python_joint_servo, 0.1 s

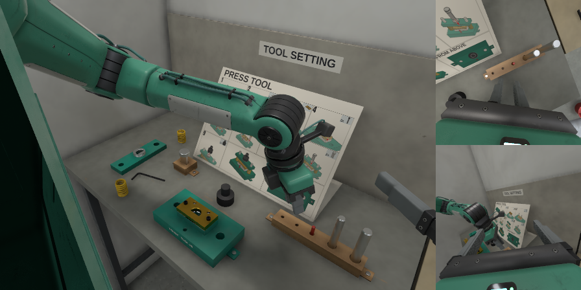R joints 6 15 -18 116 -102 50 -48, 526 -19 316, 40 92 -7, 92 -40 -5, 110. L joints 43 43 -71 112 42 -75 -135, 518 161 126, 26 -11 -96, -36 -93 1, 23. Torso joints 863. Base. Camera 150 -91 555, 47 68 -56, 82 -57 0
right.servo_j([0.101, 0.264, -0.312, 2.021, -1.783, 0.874, -0.845])
right.gripper.move(0.110)
left.servo_j([0.743, 0.748, -1.239, 1.951, 0.735, -1.315, -2.364])
left.gripper.move(0.023)
torso.move(0.863)
base.move(0.000, 0.000, 0.000)

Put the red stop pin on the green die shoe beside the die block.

left.servo_j([0.727, 0.668, -1.231, 1.877, 0.625, -1.291, -2.278])
left.gripper.move(0.025)
